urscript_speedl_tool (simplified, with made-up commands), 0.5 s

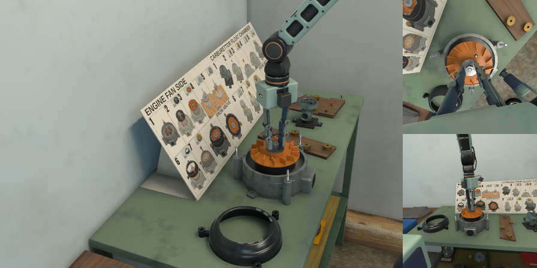R 171 665 1101, 0 100 1, 93 0 36, 29. Base. Camera 807, -3 50 87, 100 6 0

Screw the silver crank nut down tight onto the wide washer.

speedl(in_tool([0.000, -0.002, 0.000, 0.00, 0.00, -0.01]), a=5)
rq_move(255)
set_base([0.000, 0.000, 0.000])
